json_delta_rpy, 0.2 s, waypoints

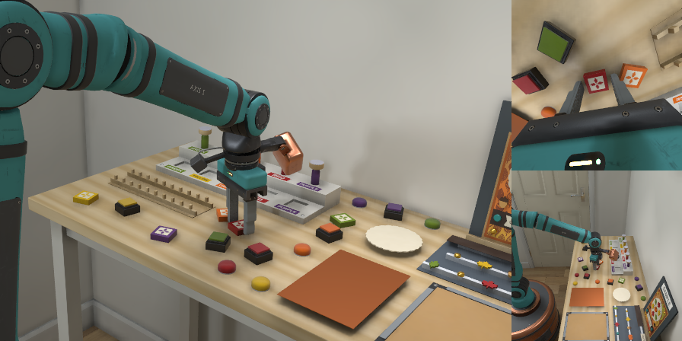R 662 7 819, 3 -2 -100, 40 92 0, 50. Base. Camera -275 -630 1380, 78 51 -37, 56 -83 5

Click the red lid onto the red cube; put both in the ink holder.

{"arm": {"position": {"x": -0.2, "y": 0.1, "z": -3.2}}}
